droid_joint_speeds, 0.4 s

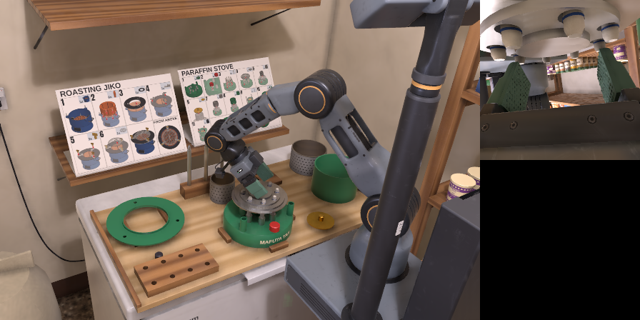R joints -26 37 96 -14 91 -14, 408 119 176, -49 -50 -71, 71 -71 1, 80. Torso joints 566. Base. Camera -493 789 925, 72 -47 -52, -52 -85 5

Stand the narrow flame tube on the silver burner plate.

[0.14, -0.02, -0.26, 0.17, -0.04, 0.06, 0.00, 0.000, 0.000, 0.000, 0.000]
